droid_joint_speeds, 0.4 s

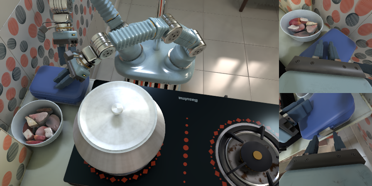R joints -38 -26 -31 107 153 -53 26, 438 -351 64, 68 16 -71, -21 -89 -40, 49. L joints -54 53 -9 44 5 40 168, 563 -337 92, 49 -70 -52, -82 -57 0, 20. Torso joints 242. Camera 978 18 792, -51 -6 -86, -15 99 2

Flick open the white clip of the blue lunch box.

[-0.16, -0.33, -0.09, 0.37, -0.34, 0.48, 0.78, 0.48, 0.00, 0.00, 0.00, 0.01, 0.00, 0.00, 0.00, 0.79, 0.001]
